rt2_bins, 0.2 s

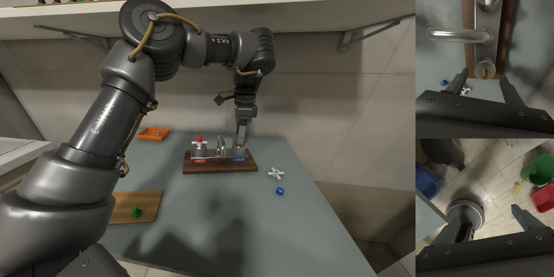R 400 -377 118, 0 0 -100, 0 -100 0, 110. L 578 175 124, 0 -1 -100, 92 40 -1, 68. Base. Head 31 29. Camera 128 46 368, 75 45 -49, 51 -86 0

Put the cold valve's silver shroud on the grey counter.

0 128 128 128 128 128 128 0 128 128 117 128 128 128 98 128 128 128 128 128
